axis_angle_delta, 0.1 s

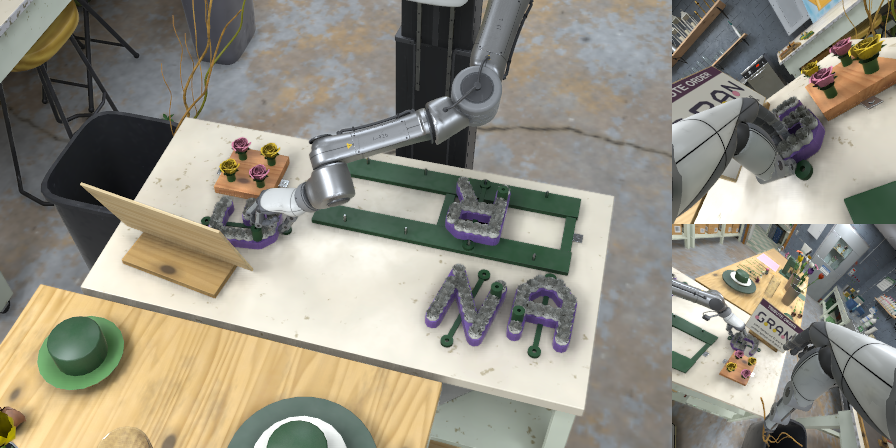R 384 -302 468, 0 0 -100, 100 0 0, 104, tips 9 -10 133, 25 112 135, 7 113 135, -11 113 131. L 698 -127 28, 4 -24 -97, -19 95 -24, 30, tips 15 -29 133, 25 -75 135, 7 -76 135, -11 -44 71. Base. Camera 1744 552 1460, -58 -29 -76, -39 92 -5

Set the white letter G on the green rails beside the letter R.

right position: 0.0 0.0 0.0; rotation: -0.58 -0.81 0.02 0.1
left position: 0.0 0.0 -0.2; rotation: -0.96 -0.15 0.24 0.2; gripper: 1.3; thumb: 0.2 -2.6 -0.9; index: -0.2 1.4 -0.4; middle: -0.1 1.3 -0.5; ring: 0.0 0.0 -0.2
base: 0.0 0.0 0.0
